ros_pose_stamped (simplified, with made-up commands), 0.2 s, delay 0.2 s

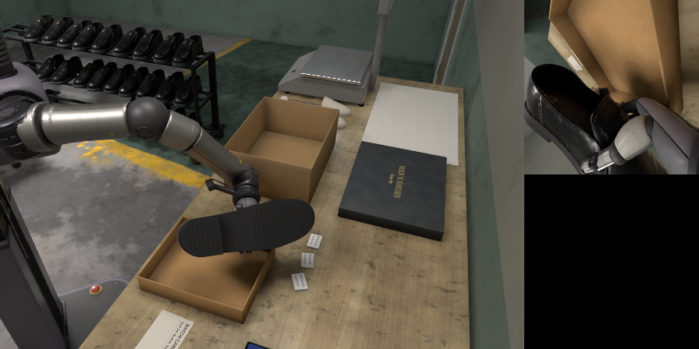R 446 -492 117, -33 -76 57, -14 -55 -82, 77, tips 13 -10 103, 18 82 106, 3 76 106, -10 77 103. Camera 211 -1091 750, 34 72 -60, 91 -42 1
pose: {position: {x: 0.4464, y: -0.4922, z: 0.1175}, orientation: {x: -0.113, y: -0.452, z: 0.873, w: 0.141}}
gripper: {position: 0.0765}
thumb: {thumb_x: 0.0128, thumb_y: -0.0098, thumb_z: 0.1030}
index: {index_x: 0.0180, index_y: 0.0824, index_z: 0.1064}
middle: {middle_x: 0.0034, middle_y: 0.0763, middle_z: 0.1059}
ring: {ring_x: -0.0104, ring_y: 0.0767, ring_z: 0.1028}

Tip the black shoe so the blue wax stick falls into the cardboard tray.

pose: {position: {x: 0.4468, y: -0.4893, z: 0.1187}, orientation: {x: -0.113, y: -0.422, z: 0.889, w: 0.135}}
gripper: {position: 0.0615}
thumb: {thumb_x: 0.0110, thumb_y: 0.0143, thumb_z: 0.1050}
index: {index_x: 0.0174, index_y: 0.0677, index_z: 0.1086}
middle: {middle_x: 0.0041, middle_y: 0.0637, middle_z: 0.1045}
ring: {ring_x: -0.0100, ring_y: 0.0706, ring_z: 0.1029}
